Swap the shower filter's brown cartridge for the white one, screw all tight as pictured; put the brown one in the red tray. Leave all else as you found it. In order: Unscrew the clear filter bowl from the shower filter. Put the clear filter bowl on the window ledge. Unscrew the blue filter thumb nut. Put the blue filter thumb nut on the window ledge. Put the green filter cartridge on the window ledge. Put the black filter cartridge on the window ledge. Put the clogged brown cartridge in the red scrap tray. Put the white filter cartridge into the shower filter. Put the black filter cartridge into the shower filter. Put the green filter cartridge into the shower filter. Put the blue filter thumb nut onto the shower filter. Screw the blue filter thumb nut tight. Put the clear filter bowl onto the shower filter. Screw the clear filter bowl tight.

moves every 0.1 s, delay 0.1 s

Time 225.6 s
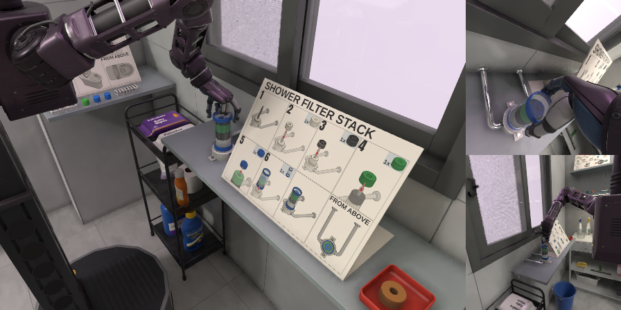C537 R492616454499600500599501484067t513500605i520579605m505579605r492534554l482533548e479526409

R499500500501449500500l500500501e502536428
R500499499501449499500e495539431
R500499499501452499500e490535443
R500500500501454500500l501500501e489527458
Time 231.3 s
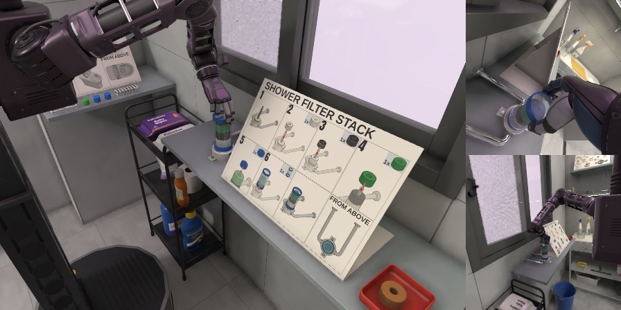C537 R492616454500600501549501413051t513507605i520570605m505571605r492536547l482535543e477528424

hold
R498499501500499500500t502513499i499493500m500493499e498497502
Rt500504500i500498500m500498500e496495504
Rt500499500i500501500m500501500
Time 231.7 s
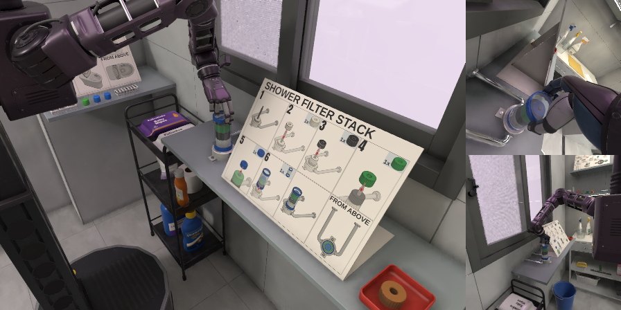C537 R492616454500600501547501412051t513507605i520571605m505571605r492536547l482535543e477528425

R499499501500497500500t500496500i500503500m500503500
R499499500500486500500t500494500i500505500m500505500
R499499500499473500500t500493500i500507500m500507500r500498502l500499501
R499499500499461499500t500496500i500505500m500505500r500499505l500498504e503495482
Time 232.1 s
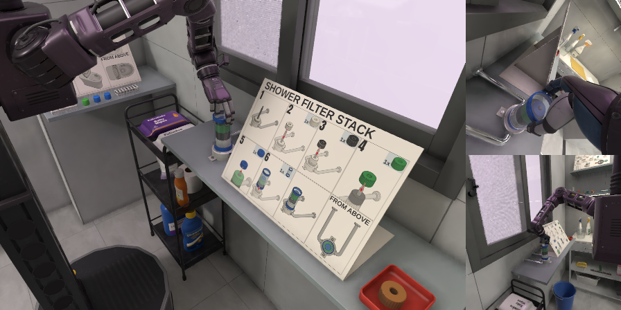C537 R492616454500600501555501416058t513503605i520574605m505574605r492536547l482535543e476526425

R499499500500453499500r500499504l500499503e507498470
R498499500501449500500l501499505e509503460
R498500499500449500500r500500502e509507453
R498500500500449500500t500501500l500499503e509517443
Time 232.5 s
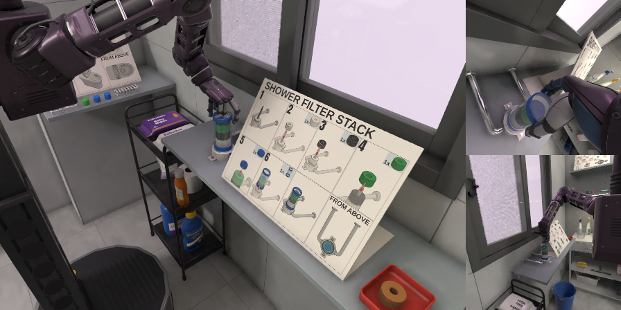C537 R492616454500600500594500466067t513499605i520579605m505579605r492534551l482533546e478525414

R498500501500449500500r500500502e508530431
R499500500501449500500r500500502l500500501e502539427
R500500499501450500500e494539433
R499499499501452500500r500500502l501500501e490534446
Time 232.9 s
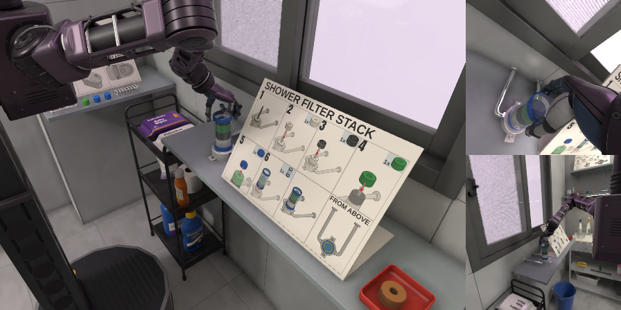C537 R492616455499600500592501539066t513500605i520579605m505579605r492534554l482533549e481536389

R499499500500454500500e490527460
R500500500501458500500
R500501500501463500500
R501500500501467500500e498500497
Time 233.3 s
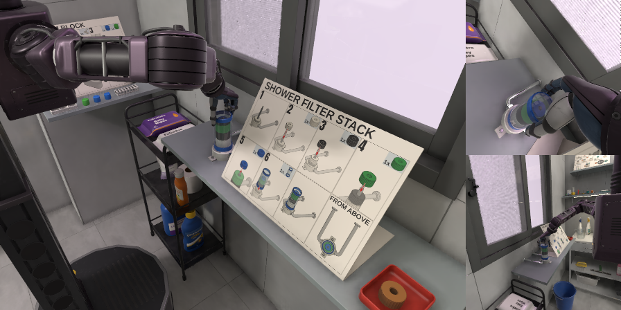C537 R491616454500600499548501588066t513500605i520579605m505579605r492534555l482533550e478546372

R501499501500468500500e500509498
R500499501500467500500e502519500
R499499501500465500500e503520502
R499500500501460500500
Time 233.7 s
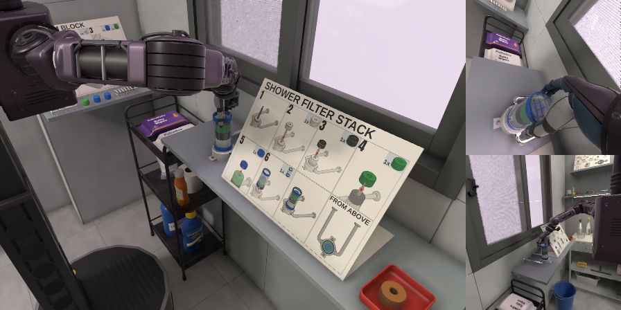C537 R492616454500600499502501600066t513500605i520579605m505579605r492534555l482532550e477549371

R499500501501454500500
R498499502501454500500
R498499502500460500500
R498500501500473500500
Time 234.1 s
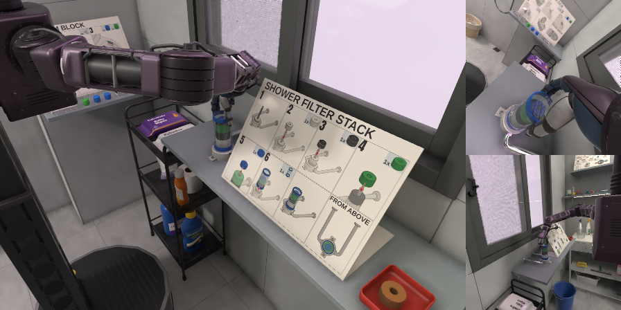C537 R492616454500600500444500583066t513500605i520579605m505579605r492534555l482532550e481555379

R499500500500488500500
hold
hold
Rt500501500i500499500m500499500
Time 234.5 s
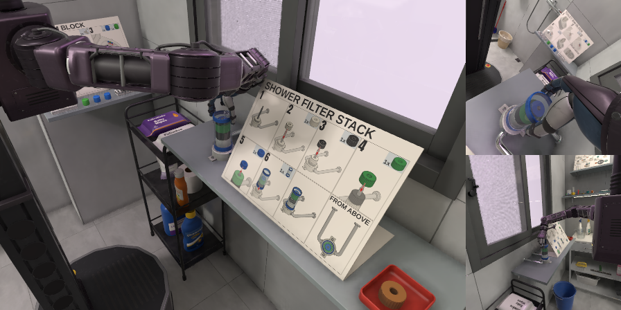C537 R492616454499600501425499567066t513500605i520579605m505579605r492534555l482532550e482556384

Rt500505500i500496500m500495500
R498500500500501499500
Rt499504500i500496500m500495500
R499499500500501500500t499504500i500495500m500495500
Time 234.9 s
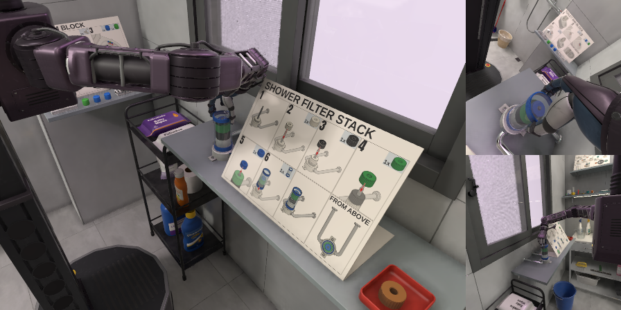C537 R492616454500600501426500567058t513504605i520576605m505575605r492534555l482532550e482556384

Rt500504500m500495500
R499499501500501500500t500504500i500495500m500498500
Rt500502500i500499500
R499499500500503500500t500509500i499496500m500496499r500500499l500501499
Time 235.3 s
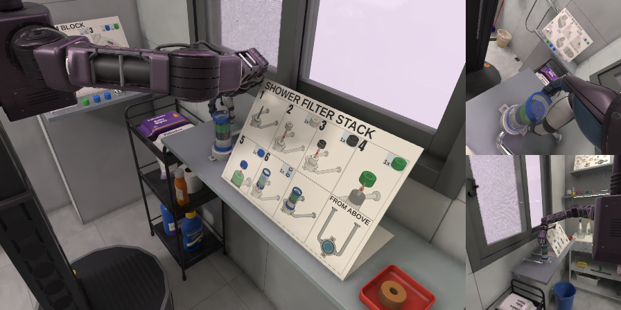C537 R492616454500600501427500568054t513506605i520572605m505572606r492534555l482532550e482556384

R499500500500515500500t501517499i499493500m500492499r500500497l500500498
R499500500500528500500t501519498i499491499m500491498
R499499500500540500500t501519498i499491499m500490498l501500498e490493474
R499500500499547500500i499490499r500500498l501500498
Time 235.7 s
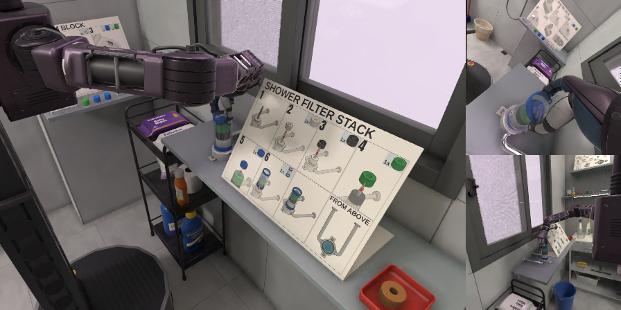C537 R492616454500600500448500586051t512508605i520571605m505572605r492534553l482533548e481555379

R499500500500545500500r500500498
R498499500501541500500r500500498l500500498
R498499500500539500500e494500487
R498500500500540500500t502518498r500500498l500500498
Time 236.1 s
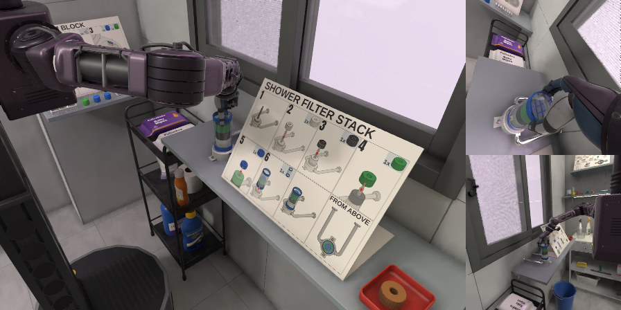C537 R492616454500600500509500600051t512508605i520571605m505572605r492534551l483533546e477552370

R499500500500543500500
R499499500500546500500
R499499501500550500500m499489499r500501498l500501499
R499499501500552499500
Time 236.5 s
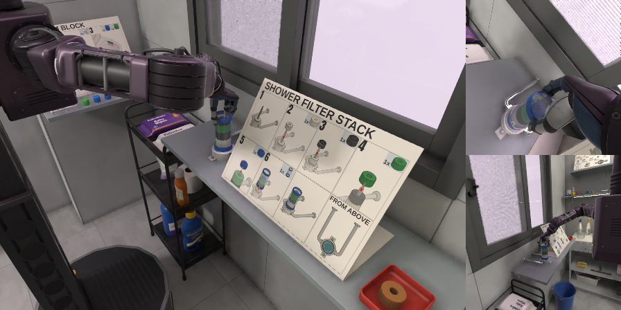C537 R492616454499600500566501575051t512508605i520571605m505572605r492534549l482533545e477554370

R499500501500550499500
R498500502499548500500
R498500501499545501500e509442564
R499499500498543500500t504517498r499501499l500501499e500436567
